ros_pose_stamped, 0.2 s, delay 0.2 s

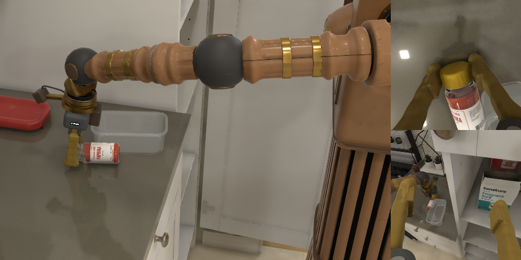R 394 -85 1377, 86 36 -35, 25 -91 -32, 100. L 662 216 936, 16 3 -99, 18 -98 0, 36. Camera 255 1247 1768, 12 -81 -58, -98 -18 4
right_pose: {position: {x: 0.3937, y: -0.0855, z: 1.3766}, orientation: {x: -0.822, y: -0.020, z: -0.529, w: 0.208}}
right_gripper: {position: 0.1000}
left_pose: {position: {x: 0.6616, y: 0.2162, z: 0.9362}, orientation: {x: -0.993, y: -0.091, z: -0.079, w: 0.007}}
left_gripper: {position: 0.0358}

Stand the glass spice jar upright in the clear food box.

right_pose: {position: {x: 0.3939, y: -0.0855, z: 1.3764}, orientation: {x: -0.822, y: -0.020, z: -0.529, w: 0.209}}
left_pose: {position: {x: 0.6596, y: 0.2333, z: 0.9551}, orientation: {x: -0.990, y: -0.094, z: -0.108, w: 0.011}}
left_gripper: {position: 0.0015}
